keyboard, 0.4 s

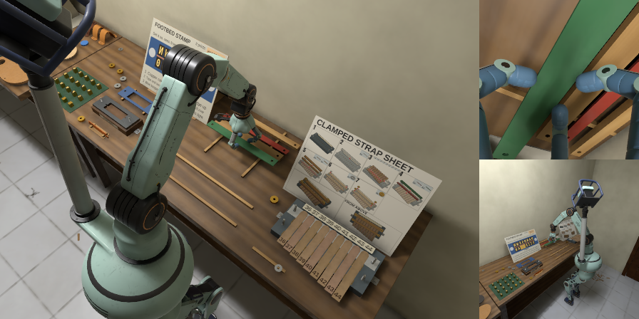R 12 1074 923, 1 100 1, 63 -1 77, 40, tips 0 -32 134, 22 14 132, -22 14 132. Base. Camera 1954, 0 79 61, 100 0 0

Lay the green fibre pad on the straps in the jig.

> d37 r42 s70 x4
